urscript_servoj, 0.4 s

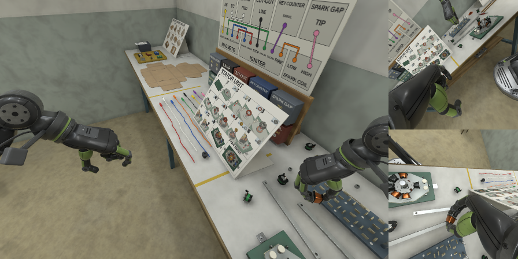R joints 99 74 -100 119 99 -73 -32, 366 -295 946, -7 -35 -94, 24 90 -35, 20, tips 15 28 124, 24 63 126, 7 63 125, -10 42 56, -22 41 51. L joints 31 66 -11 122 100 -86 -25, 360 255 1005, -1 0 -100, -36 93 0, 37, tips 15 -11 114, 15 -83 115, 6 -43 74, -10 -40 66, -21 -39 60. Torso joints 407. Base. Head 6 41. Camera 105 8 1384, 75 7 -66, 10 -100 0
servoj([1.7349, 1.2842, -1.7538, 2.0720, 1.7356, -1.2738, -0.5617]) # right
rq_move(201) # right
set_thumb([0.015, 0.028, 0.124]) # right
set_index([0.024, 0.063, 0.126]) # right
set_middle([0.007, 0.063, 0.125]) # right
set_ring([-0.010, 0.042, 0.056]) # right
set_little([-0.022, 0.041, 0.051]) # right
servoj([0.5455, 1.1459, -0.1989, 2.1372, 1.7493, -1.5082, -0.4384]) # left
rq_move(156) # left
set_thumb([0.015, -0.011, 0.114]) # left
set_index([0.015, -0.083, 0.115]) # left
set_middle([0.006, -0.043, 0.074]) # left
set_ring([-0.010, -0.040, 0.066]) # left
set_little([-0.021, -0.039, 0.060]) # left
set_torso([0.407])
set_base([0.000, 0.000, 0.0000])
set_head([0.0985, 0.7191])

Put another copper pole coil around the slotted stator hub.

servoj([1.7279, 1.1012, -1.7541, 2.1638, 1.7660, -1.2040, -0.5490]) # right
rq_move(239) # right
set_thumb([0.016, 0.038, 0.121]) # right
set_index([0.023, 0.056, 0.123]) # right
set_middle([0.006, 0.058, 0.123]) # right
set_little([-0.021, 0.041, 0.051]) # right
servoj([0.5473, 1.1457, -0.1989, 2.1375, 1.7500, -1.5089, -0.4372]) # left
rq_move(155) # left
set_middle([0.006, -0.044, 0.074]) # left
set_head([0.1006, 0.7184])
